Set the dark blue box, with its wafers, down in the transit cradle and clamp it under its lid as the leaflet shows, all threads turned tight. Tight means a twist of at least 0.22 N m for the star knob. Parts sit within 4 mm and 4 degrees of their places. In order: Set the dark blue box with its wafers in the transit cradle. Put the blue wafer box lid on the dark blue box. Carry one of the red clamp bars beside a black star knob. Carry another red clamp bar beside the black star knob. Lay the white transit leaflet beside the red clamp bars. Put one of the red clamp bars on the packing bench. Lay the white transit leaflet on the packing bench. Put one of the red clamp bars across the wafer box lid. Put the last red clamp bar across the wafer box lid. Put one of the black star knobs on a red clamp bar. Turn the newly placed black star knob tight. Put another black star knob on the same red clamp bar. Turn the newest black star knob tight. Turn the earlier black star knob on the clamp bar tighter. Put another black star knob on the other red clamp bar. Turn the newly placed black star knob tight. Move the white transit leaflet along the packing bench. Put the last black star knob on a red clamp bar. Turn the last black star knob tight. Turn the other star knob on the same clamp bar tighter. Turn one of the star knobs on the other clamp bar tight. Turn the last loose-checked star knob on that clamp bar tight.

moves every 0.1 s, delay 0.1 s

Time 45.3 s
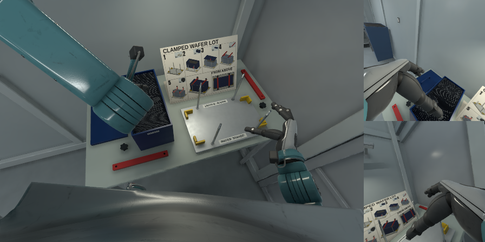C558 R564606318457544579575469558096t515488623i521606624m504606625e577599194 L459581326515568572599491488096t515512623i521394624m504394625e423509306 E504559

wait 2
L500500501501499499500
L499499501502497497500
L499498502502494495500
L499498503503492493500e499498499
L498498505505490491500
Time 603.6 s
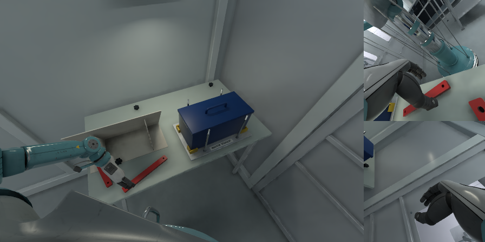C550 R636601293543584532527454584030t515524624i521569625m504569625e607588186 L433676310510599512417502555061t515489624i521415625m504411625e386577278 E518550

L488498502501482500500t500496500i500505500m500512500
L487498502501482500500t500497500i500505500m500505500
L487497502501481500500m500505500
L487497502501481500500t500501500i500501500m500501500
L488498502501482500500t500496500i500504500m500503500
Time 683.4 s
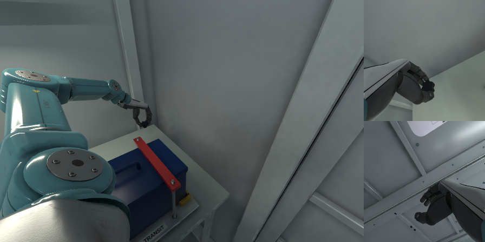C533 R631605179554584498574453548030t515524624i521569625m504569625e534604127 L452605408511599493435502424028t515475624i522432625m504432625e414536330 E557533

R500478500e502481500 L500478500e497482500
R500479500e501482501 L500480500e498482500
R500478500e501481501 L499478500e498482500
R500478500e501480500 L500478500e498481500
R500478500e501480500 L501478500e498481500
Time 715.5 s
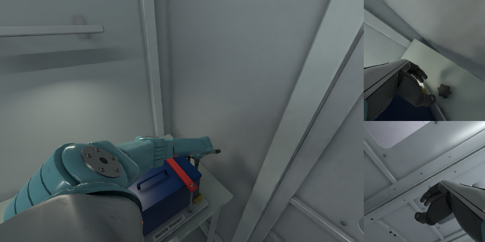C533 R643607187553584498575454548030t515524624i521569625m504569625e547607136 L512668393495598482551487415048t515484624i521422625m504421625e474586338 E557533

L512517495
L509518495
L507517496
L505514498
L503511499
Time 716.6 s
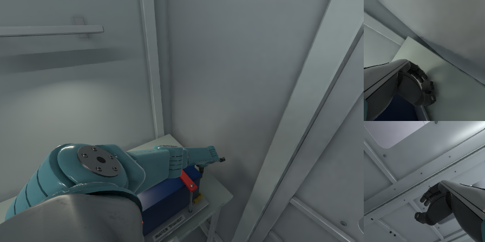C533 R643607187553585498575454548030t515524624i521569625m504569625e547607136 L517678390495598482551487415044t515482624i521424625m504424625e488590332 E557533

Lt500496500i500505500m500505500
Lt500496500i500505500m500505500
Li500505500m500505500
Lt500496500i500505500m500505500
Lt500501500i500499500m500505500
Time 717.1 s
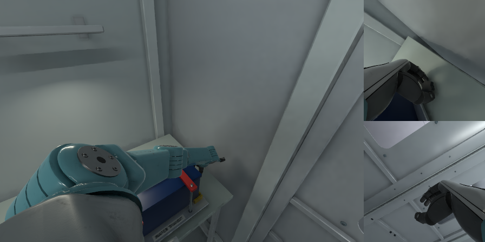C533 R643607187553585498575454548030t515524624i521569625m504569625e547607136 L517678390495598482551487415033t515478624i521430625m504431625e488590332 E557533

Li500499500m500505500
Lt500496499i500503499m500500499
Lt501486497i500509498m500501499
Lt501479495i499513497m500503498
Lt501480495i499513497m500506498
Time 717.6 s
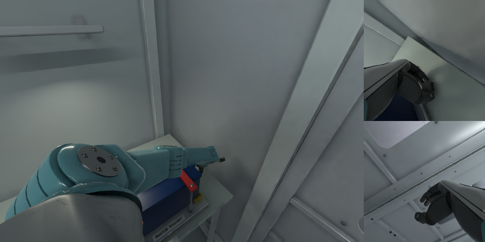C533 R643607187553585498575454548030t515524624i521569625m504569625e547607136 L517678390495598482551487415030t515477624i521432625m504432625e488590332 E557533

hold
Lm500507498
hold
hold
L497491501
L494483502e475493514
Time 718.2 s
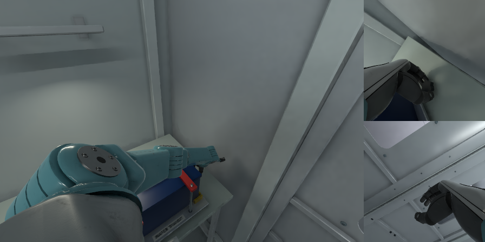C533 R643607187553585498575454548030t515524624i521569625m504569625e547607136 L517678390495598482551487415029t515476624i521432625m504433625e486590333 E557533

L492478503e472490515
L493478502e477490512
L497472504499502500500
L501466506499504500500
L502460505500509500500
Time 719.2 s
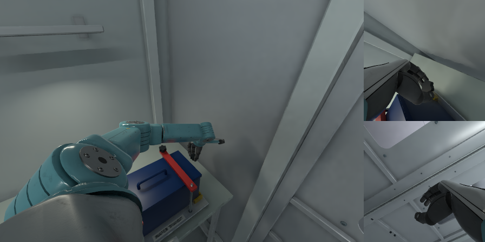C533 R643607187553584498575454548030t515524624i521569625m504569625e547607136 L513641392490598485525488404029t515476624i521432625m504433625e457572345 E557533

L490467495499512500500
L491475495499509500500
L492479495500508500500
L493481496500508501500
L495489497
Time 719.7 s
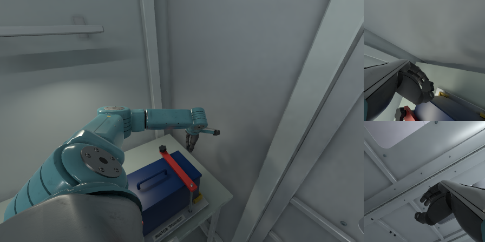C533 R643607187553585498575454548030t515524624i521569625m504569625e547607136 L508627390488598487507488401029t515476624i521432625m504433625e447564346 E557533

L499496499
L500500500499500500500
hold
hold
hold
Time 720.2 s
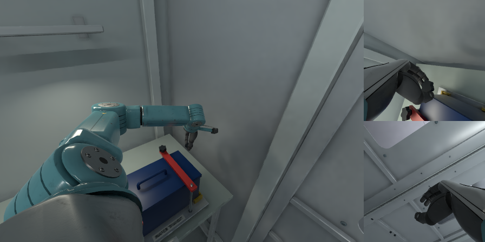C533 R643607187553585498575454548030t515524624i521569625m504569625e547607136 L507624389486598487503487401029t515476624i521432625m504433625e445561346 E557533

Le500503499
Le499512496
L500500500e500520494
Le500524492
Le502526491
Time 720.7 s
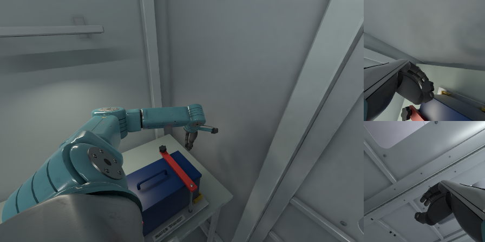C533 R643608187553585498575454548030t515524624i521569625m504569625e547607136 L507624389486598486503487401029t515476624i521432625m504433625e445566345 E557533

Le504529489
L501500500501500500500e507531487
Le510532485
L500500500e513533483
Le516533482
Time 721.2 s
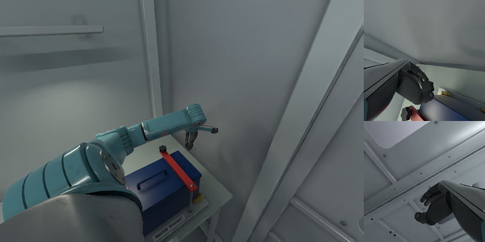C533 R643607187553584498575454548030t515524624i521569625m504569625e547607136 L507624389487598487502487401029t515476624i521432625m504433625e448581339 E557533

Le520531481
Le523529481
Le525526480
Le528524480
Le530520480
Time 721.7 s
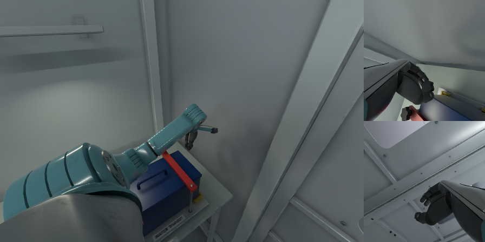C533 R643608187553585498575454548030t515524624i521569625m504569625e547607136 L507624389487598487503487401029t515476624i521432625m504433625e462599327 E557533

Le527515483
Lt503482496
hold
hold
hold
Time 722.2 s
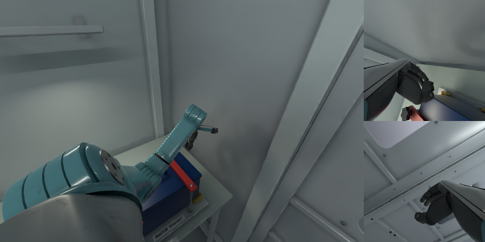C533 R643607187553584498575454548030t515524624i521569625m504569625e547607136 L507624389487598487503487401029t515476624i521432625m504433625e469603322 E557533

L500500500
B499496498
B495484494
B490469489
B486457485
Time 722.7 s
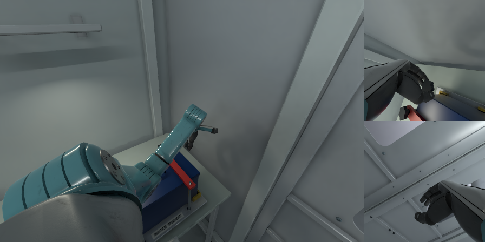C533 R643607187554584498575454548030t515524624i521569625m504569625e547607135 L507625389487598487503487401029t516476624i521432625m504433625e469603321 E557533

B484449482
B484447481
B485451482
B487461485
B491474490
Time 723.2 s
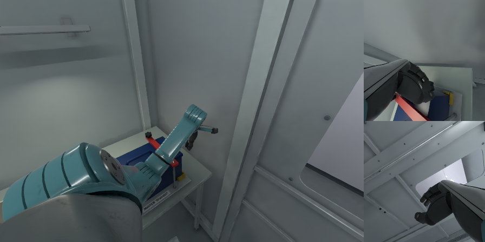C532 R643608188553585498575454548030t515524624i521569625m504569625e546607137 L507624389486598487503488401029t516476624i521432625m504433625e468603323 E557533

B496489496
Lt501482495i500513496m501506498
hold
hold
hold
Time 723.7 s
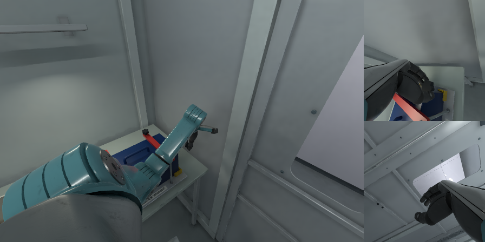C533 R643607187553584498575454548030t515524624i521569625m504569625e547607136 L507624389487598487503487401029t515476624i521432625m504433625e469603322 E557533

hold
hold
L496494498500503500500
L493487495500506500500
L492484493499508500500
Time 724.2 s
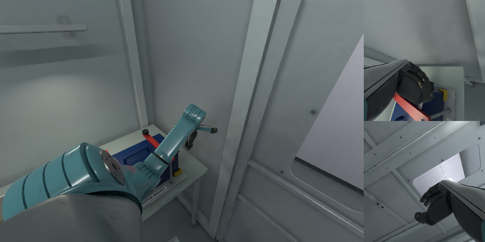C533 R643608187553585498575454548030t515524624i521569625m504569625e546607136 L506622388486598488500488401029t515476624i521432625m504433625e468603323 E557533

L491484493499509500500
L487483492500511500500
L484482491500513500500
L481484489500514500500
L478489488499515500500
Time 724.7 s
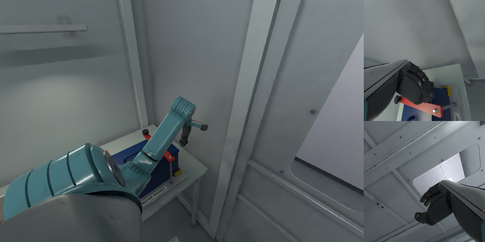C533 R643608187553585498575454548030t515524624i521569625m504569625e547607136 L498613383484598491477487403029t515476624i521432625m504433625e458603322 E557533

L475499488499515500500
L474509488500512500500
L479515490500507500500
L486517494
L490518496
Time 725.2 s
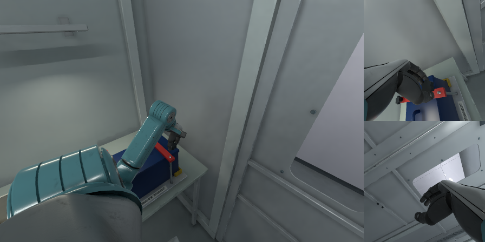C533 R643608187553585498575454548030t515524624i521569625m504569625e547607136 L487617378483598494461487409029t515476624i521432625m504433625e447606314 E557533

L491517496
L494511497
L498504499
hold
hold
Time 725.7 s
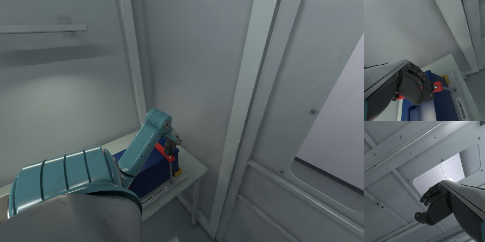C533 R643608187553585498575454548030t515524624i521569625m504569625e547607136 L485622377483598494461487409029t515476624i521432625m504433625e445607310 E557533

L500503500
L500507501
L500509501
L500508501
L499507500
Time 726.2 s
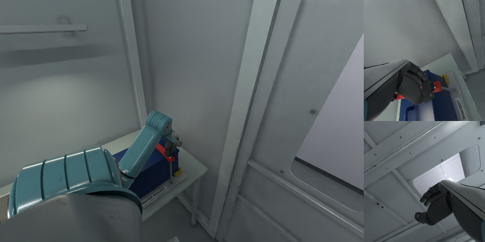C533 R643608187553585498575454548030t515524624i521569625m504569625e547607136 L485624377483598493461487409029t515476624i521432625m504433625e445608309 E557533

L500506500
L500505500
L500507500499503500500t503481495
L500507499499519500500
L500507498499537501500
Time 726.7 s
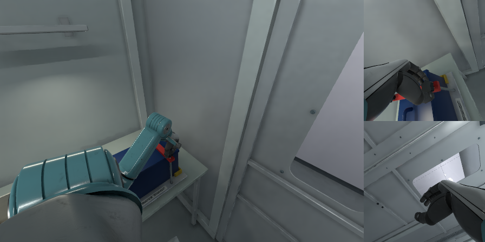C533 R643608187553585498575454548030t515524624i521569625m504569625e546607137 L485626378482598496451488413029t515477624i521434625m504434624e443608308 E557533

L499506497499547501500
L499506497499549500500
L498506497499548500500
L498506497499548500500e488483515
L497506498499548500500e494483518
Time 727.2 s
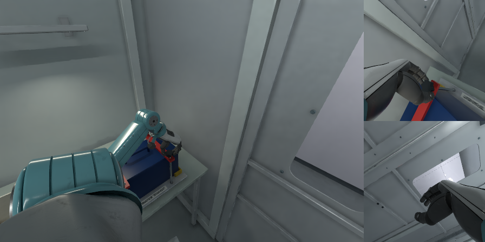C533 R643608187553585498575454548030t515524624i521569625m504569625e547607137 L485626377483598510405487471029t515477624i521434625m504434624e433600313 E557533

L497506498499549500500e498481522
L497506498499549501500e501479525
L497506499499545501500
L497506500499529500500
hold
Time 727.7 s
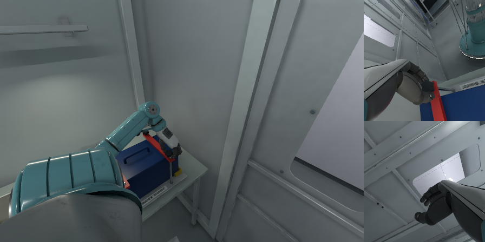C533 R643608187553585498575454548030t515524624i521569625m504569625e546607136 L484626377497598519416487552029t515477624i521434625m504434624e432589325 E557533

hold
hold
L500503501498500502500t503479495m500504499
L502500501497500503500
L503497502496500503500
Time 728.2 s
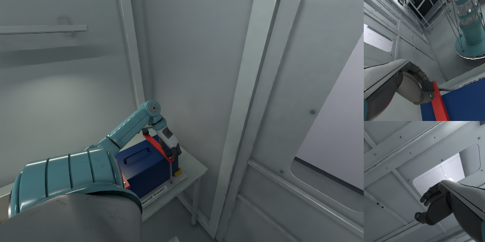C533 R643608187553585498575454548030t515524624i521569625m504569625e547607136 L485626377495598517417487554029t515477624i521433625m504434625e433588327 E557533

L503495502497497503500
L502495503498480501500
L501498502499463500500
L500500503500454500500
L499500503500453500500
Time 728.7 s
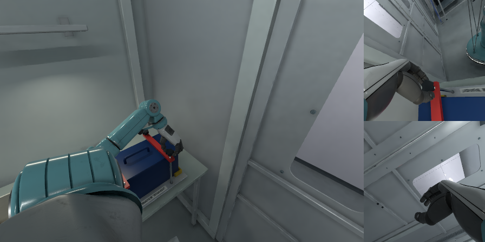C533 R643608187553584498575454548030t515524624i521569625m504569625e547607136 L485624378488599510402486513029t516476624i521433625m504434625e432591323 E557533

L498500503500452500500e500520478
L498500503500452500500
L498500503500452500500
L498500502500453500500
L497500501500453500500e516517488
